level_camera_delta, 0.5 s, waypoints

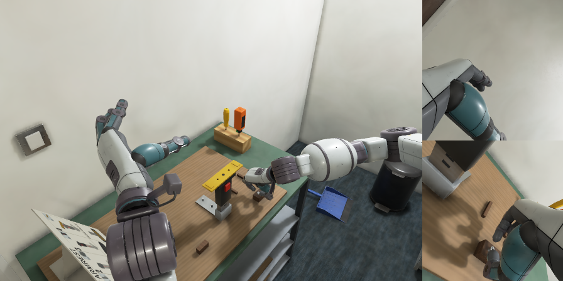R 169 918 850, 17 97 20, -74 -1 67, 9, tips 24 38 133, 26 79 135, 9 55 93. L -127 332 489, 32 11 94, 87 35 -34, 119, tips 21 13 152, 30 -130 154, 6 -130 154. Camera 968, -2 61 80, 100 3 0

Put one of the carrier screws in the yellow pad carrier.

R500511500499499500500t500499500i500500500m500500500 L500500500
